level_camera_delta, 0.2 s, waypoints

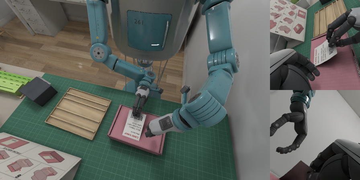R 16 510 185, -28 37 -89, -20 -93 -32, 0, tips 15 41 123, 21 51 125, 4 52 125. L 102 490 115, 16 99 4, 96 -16 24, 37, tips 16 -21 124, 21 -73 125, 4 -73 125. Base. Camera 630, 1 86 52, 100 -1 0

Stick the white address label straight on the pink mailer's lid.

R501514504500500500500t501509497i499492497m501496498 L500500500500500500501t500500500i500500500m500500500 B500500500
